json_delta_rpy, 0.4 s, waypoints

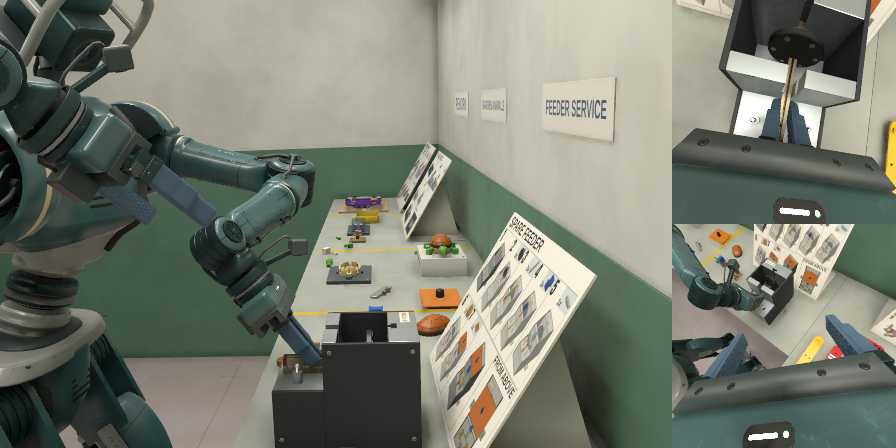R 343 -336 1161, 51 54 -67, 78 -63 8, 110. L 432 -85 908, 60 5 -80, 8 -100 0, 11. Base. Camera 606 -964 1263, -15 97 -18, 99 14 -4

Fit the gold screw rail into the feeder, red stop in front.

{"right": {"position": {"x": -0.1, "y": 0.1, "z": 0.1}}, "left": {"position": {"x": -4.6, "y": -0.3, "z": -5.1}, "rotation": {"roll": 0.1, "pitch": -2.4, "yaw": 0.0}, "grip": 0.00}, "base": {"forward": -0.1, "left": 0.1, "turn_left": 0.0}}
